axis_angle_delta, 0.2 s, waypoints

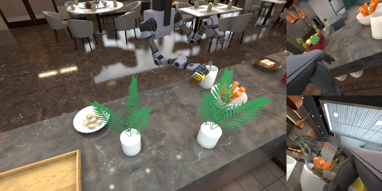R 702 -208 199, 79 18 -58, 61 -14 78, 73, tips 16 2 124, 25 92 125, 5 88 126, -15 89 121, -38 94 107. L 492 368 233, 0 0 -100, -100 0 0, 96, tips 15 12 123, 26 -105 124, 5 -106 125, -11 -40 67, -27 -38 60. Base. Camera 1150 -1229 883, -57 48 -66, 66 75 -2

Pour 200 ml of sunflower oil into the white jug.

right position: 0.3 0.8 -0.9; rotation: 1.00 0.07 0.00 11.1; gripper: 5.8; thumb: 0.2 4.2 -0.6; index: -0.2 -2.1 0.0; middle: 0.0 -2.0 -0.3; ring: 0.0 -0.5 0.0; little: 0.0 -0.2 0.1
left position: 0.0 0.0 0.1; thumb: 0.0 0.0 0.0; ring: 0.0 0.0 -0.2; little: 0.0 0.0 -0.1
base: 0.0 0.0 0.0
